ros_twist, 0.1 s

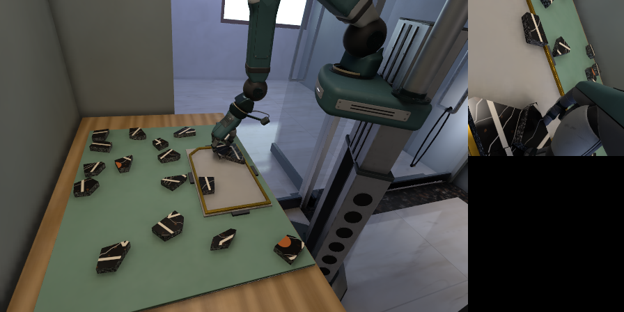R 426 144 47, 11 -32 -94, 64 74 -18, 24, tips 15 19 124, 16 72 125, 6 45 64. Base. Camera 261 866 515, 13 -82 -56, -97 -23 11

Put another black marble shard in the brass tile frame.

twist: {linear: {x: -0.003, y: -0.002, z: -0.003}, angular: {x: 0.00, y: 0.00, z: 0.00}}
gripper: {position: 0.010}
thumb: {thumb_x: 0.000, thumb_y: -0.040, thumb_z: 0.005}
index: {index_x: -0.001, index_y: 0.045, index_z: 0.005}
middle: {middle_x: 0.000, middle_y: 0.000, middle_z: 0.009}
cmd_vel: {linear: {x: 0.000, y: 0.000}, angular: {z: 0.00}}
